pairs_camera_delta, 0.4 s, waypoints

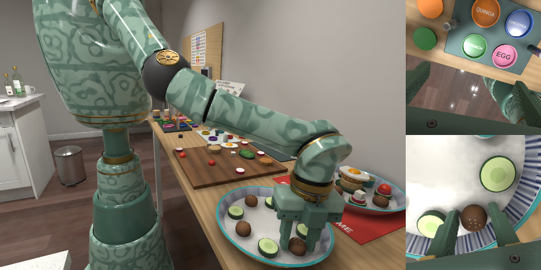R 189 217 408, -3 95 32, 100 4 -3, 41. L -233 -243 1228, -2 95 32, 44 29 -85, 110. Base. Camera 357, 2 -95 -32

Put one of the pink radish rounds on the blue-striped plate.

R: position x=+0 y=-30 z=-5 rotation rx=-0.1 ry=+0.2 rz=+0.0 | L: position x=-1 y=+0 z=+0 | base forward=+0 left=+0 turn_left=+0.1
